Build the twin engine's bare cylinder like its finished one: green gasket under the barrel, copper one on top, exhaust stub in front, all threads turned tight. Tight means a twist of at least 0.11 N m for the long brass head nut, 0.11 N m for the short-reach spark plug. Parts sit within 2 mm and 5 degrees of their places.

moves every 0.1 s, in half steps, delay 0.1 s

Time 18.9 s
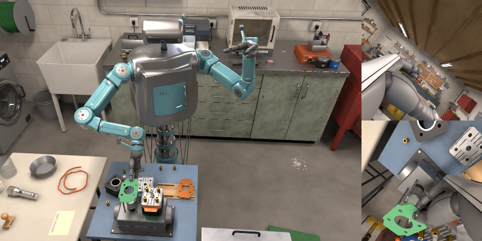C539 R441765458495514401504599513000t515540624i520551625m504552625e380722523 L554623502420495440441527577096t515512623i521394624m504394625e584704565

hold
R500502502
hold
hold
hold
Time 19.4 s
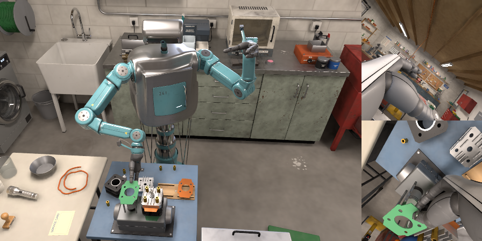C539 R441766458494513401504599513000t515540624i520551625m504552625e381722523 L554623502420495440441527577096t515512623i521394624m504394625e584704565

R500504498500500502500
R500508498500502504500
R500506500498502504500
R500502500
hold
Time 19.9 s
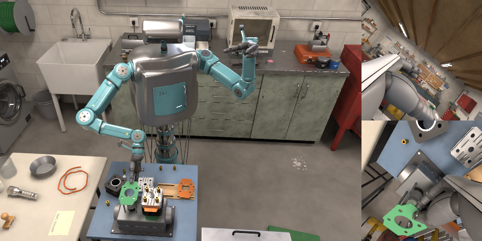C539 R441767458493512401502599512000t515540624i520551625m504552625e382723523 L554623502420495440441527577096t515512623i521394624m504394625e584704565

hold
R500502500
R500504500
R500510502
R500514502
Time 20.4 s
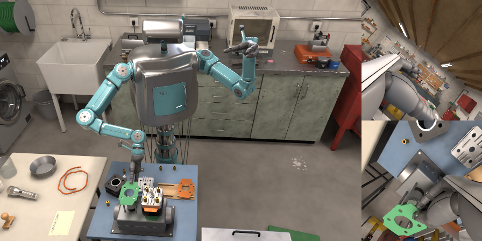C539 R441768458493512401502599512000t515540624i520551625m504552625e382724523 L554623502420495440441527577096t515512623i521394624m504394625e584704565

R500518500
R500516498
R500510500
hold
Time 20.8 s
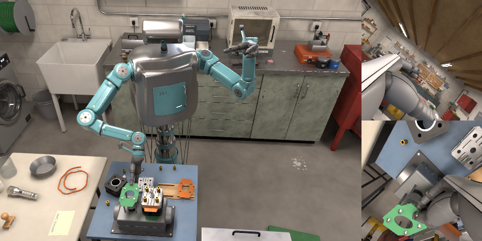C539 R441771458493512401502599512000t515540624i520551625m504552625e382725523 L554623502420495440441527577096t515512623i521394624m504394625e584704565

hold
hold
R500518500
R500534500
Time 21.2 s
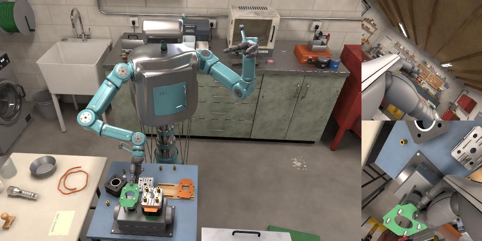C539 R441772458493512401502599512000t515540624i520551625m504552625e383725523 L554623502420495440441527577096t515512623i521394624m504394625e584704565

R500544500
R500542500
R500542500
R500536500
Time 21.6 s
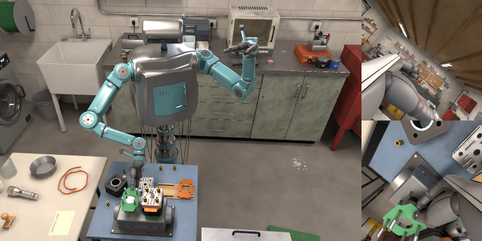C539 R441781458493512401502599512000t515540624i520551625m504552625e385729525 L554623502420495440441527577096t515512623i521394624m504394625e584704565

R498522500
hold
Rt500514495i500494497
hold
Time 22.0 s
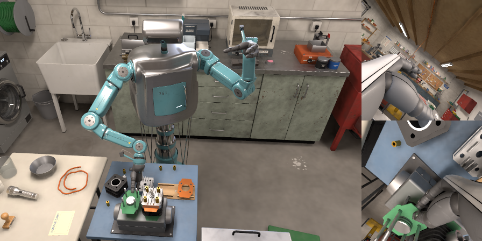C539 R441784458493512401502599512000t515540624i520552625m504552625e385730525 L554623502420495440441527577096t515512623i521394624m504394625e584704565

R500500500502500500500t500512495i500494498
R500502500508500501500t500510496i500495498m500497498
R500504498514500499500t500509497i500495499m500497499
R500506498522500499500t500508497i500496499m500498499
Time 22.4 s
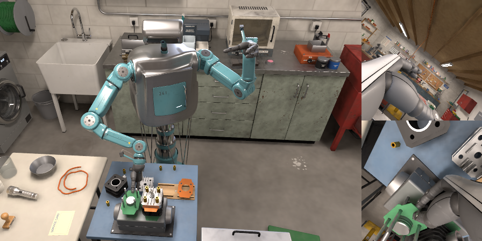C539 R441785458493517402502598517000t514540624i521552625m504552624e385729524 L554623502420495440441527577096t515512623i521394624m504394625e584704565

R500508498528500500500
R500510498530500498500t500507498i500497499
R500510498532502498500
R500510500530500498500
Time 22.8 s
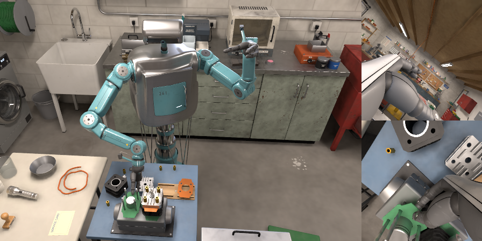C539 R441788458493538408503593538000t514540624i521552625m504553625e386727522 L554623502420495440441527577096t515512623i521394624m504394625e584704565

R502508498528500500500t500507498
R500508498522500499500
R500504498516500499500t500505499i500498499m500499500
R500502500t500502500i500499500m500499500
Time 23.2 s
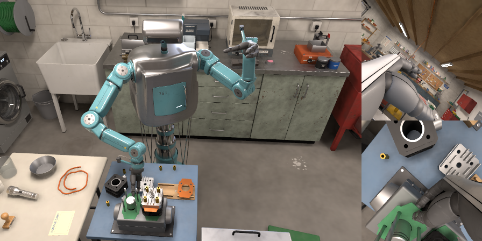C539 R441790458494553415504585553000t514540624i522553625m504553625e388725519 L554623502420495440441527577096t515512623i521394624m504394625e584704565

Rt500499500i500501500m500500499
R500502500i500501500m500501500
Rt500498500i500502500m500502500
Rt500498500i500502500m500503500
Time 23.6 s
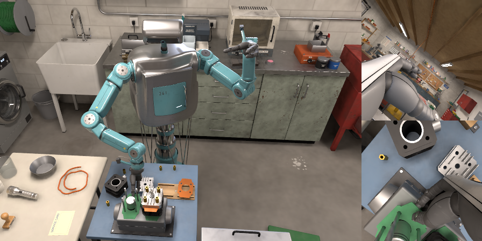C539 R441790458494553416504585553002t514538624i522555626m504553625e389725519 L554623502420495440441527577096t515512623i521394624m504394625e584704565

Rt500494499i500507499m500508500
Rt500494500i500506500m500510501
Rt501496500m500511502
Rt501499500m500509502
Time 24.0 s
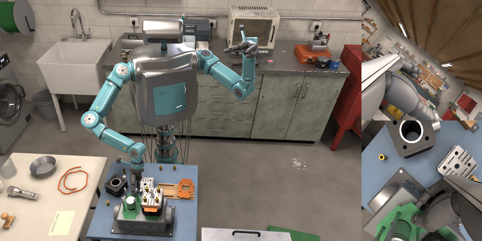C539 R441790458494553416504585553013t515532624i522561626m504558623e389725519 L554623502420495440441527576096t515512623i521394624m504394625e584704565

Rm500509503
hold
Rm500509503
Rm500509504
Rm500509504
R498504500500502500500m500509504
R499504508502510500500m500509503
R501504516504518500500m500509503
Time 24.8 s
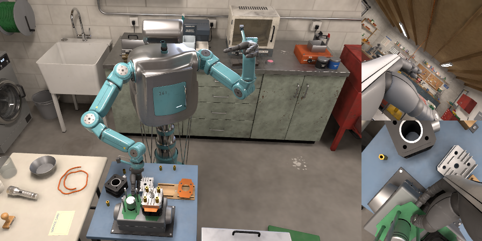C539 R441789459493554416505584553014t515532624i522561626m504561625e389725519 L554623502420495440441527576096t515512623i521394624m504394625e584704565

R505502522506526500500
R506500522506532500500
R507498520506538500500m500504501
R507496518506538498500t500496501i499504500m500500499
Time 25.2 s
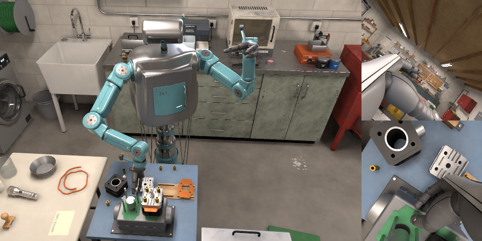C539 R442790463477557421516582555018t515532624i522561626m504569628e393727519 L554623502420495440441527577096t515512623i521394624m504394625e584704565

R505496518508538497500t500491501i499509500m500502498
R503498516508538497500t500488500i500512500m500506498
R499498512506538496500
R495498508506538496500
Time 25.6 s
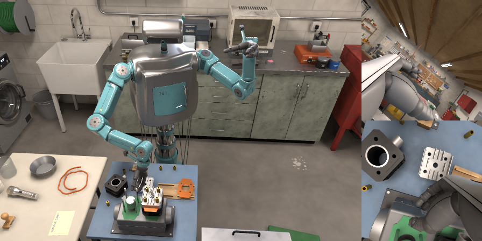C539 R442789467458562434533579552035t515523625i521571626m504572625e397729518 L554623502420495440441527576096t515512623i521394624m504394625e584704565

R490500505506538494500
R488500503504538494500
R486500501504538494500
R488498501506538494500
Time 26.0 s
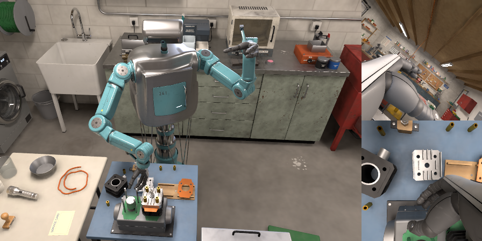C539 R439789469444566450549575544040t515520624i521574626m504575625e399730518 L554623502420495440441527577096t515512623i521394624m504394625e584704565

R488500501504538494500
R488500501504538494500
R486500501503538492500
R486498499503538492500
